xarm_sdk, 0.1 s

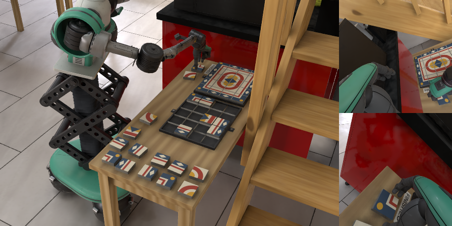R 504 203 46, 0 0 -100, 21 98 0, 63, tips 15 8 124, 24 85 126, 7 86 126, -9 40 66, -21 39 59. L 478 276 382, 0 0 -100, -100 0 0, 96, tips 15 12 123, 21 -106 124, 4 -106 125, -13 -107 122, -28 -104 102. Camera 625 -1619 1081, -12 79 -60, 99 15 1
right.set_servo_cartesian([504.4, 203.4, 45.9, -179.7, 0.0, 167.9])
right.set_gripper_position(554)
right.move_thumb(15.1, 7.9, 124.4)
right.move_index(24.0, 85.3, 125.7)
right.move_middle(6.6, 85.6, 125.5)
right.move_ring(-9.5, 40.0, 65.7)
right.move_little(-20.9, 38.9, 59.4)
left.set_servo_cartesian([478.4, 275.9, 382.1, 179.9, -0.1, -90.0])
left.set_gripper_position(850)
left.move_thumb(15.1, 12.0, 123.1)
left.move_index(21.1, -105.7, 124.2)
left.move_middle(4.0, -106.2, 125.3)
left.move_ring(-12.5, -106.9, 121.5)
left.move_little(-28.1, -104.4, 102.2)

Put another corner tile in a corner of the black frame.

right.set_servo_cartesian([501.4, 215.6, 40.6, -180.0, 0.3, 167.9])
right.set_gripper_position(555)
right.move_thumb(15.3, 7.9, 124.4)
right.move_index(24.0, 85.8, 125.7)
right.move_middle(6.6, 85.8, 125.6)
right.move_ring(-9.5, 40.0, 65.6)
right.move_little(-21.3, 39.6, 58.6)
left.set_servo_cartesian([478.3, 275.2, 382.2, 179.9, -0.1, -90.0])
